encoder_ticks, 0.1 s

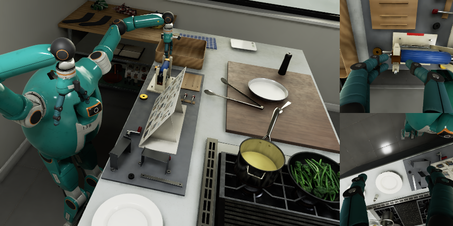R joints 4 143 42 93 -31 108 128, 277 -265 405, 0 0 -100, 0 100 0, 126, tips 0 -75 146, 12 74 147, -12 74 147. L joints 107 129 -92 82 -79 98 -102, 217 696 201, 9 3 -100, 22 -97 -1, 37, tips 0 29 146, 12 -25 147, -12 -25 146. Torso joints 485. Base. Camera 882 -884 1078, -28 73 -62, 90 43 10
2090,3674,2524,3108,1693,3272,3499,126,0,-75,146,12,74,147,-12,74,147,3265,3515,999,2978,1155,3168,884,37,0,29,146,12,-25,147,-12,-25,146,485,0,0,2048

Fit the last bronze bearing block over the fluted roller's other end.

2090,3675,2524,3108,1693,3272,3499,126,0,-75,146,12,74,147,-12,74,147,3261,3503,1036,2955,1150,3203,881,35,0,27,146,12,-24,147,-12,-24,146,485,0,0,2048
